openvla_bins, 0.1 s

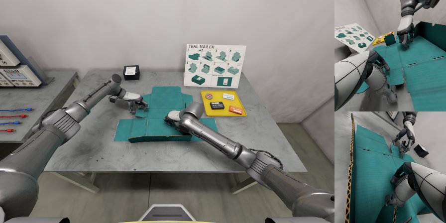R 31 94 802, 1 65 76, -78 -47 42, 24, tips 15 20 120, 18 73 120, 7 47 78, -11 44 70. L -173 -1 856, 21 78 59, -95 30 -6, 31, tips 14 -16 123, 17 -80 124, 6 -47 80, -11 -43 72. Base. Head 0 49. Camera 670, 0 -66 -76

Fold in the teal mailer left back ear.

128 128 128 128 128 128 63 128 128 128 128 128 128 128 128 128 128 128 128 128 128 128 128 128 128 46 128 127 128 128 128 128 128 128 128 128 128 128 128 128 128 128 128
